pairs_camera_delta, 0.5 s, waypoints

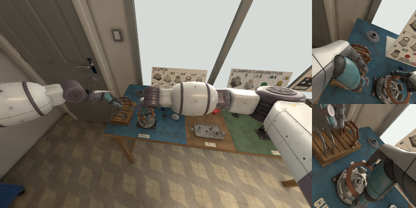R -64 64 692, 2 73 68, -29 -65 70, 71, tips 22 -4 154, 22 118 155, 9 55 79. L -231 7 665, 73 55 41, 24 35 -90, 12, tips 22 -42 153, 30 -74 155, 6 -74 154. Base. Head 6 46. Camera 645, 0 -70 -72

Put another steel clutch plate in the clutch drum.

R: position x=+0 y=+9 z=+8 rotation rx=-0.2 ry=-0.2 rz=-0.3 grip=-15 thumb thumb_x=+0 thumb_y=+16 thumb_z=+2 index index_x=+1 index_y=-13 index_z=+2 middle middle_x=+0 middle_y=+0 middle_z=+0 | L: position x=-41 y=+1 z=+3 rotation rx=+15.3 ry=+3.2 rz=+15.0 grip=-1 thumb thumb_x=+0 thumb_y=+0 thumb_z=+0 index index_x=+0 index_y=+0 index_z=+0 middle middle_x=+0 middle_y=+1 middle_z=+0 | base forward=+0 left=+0 turn_left=+0.0 | head pan=-0.1 tilt=+0.0
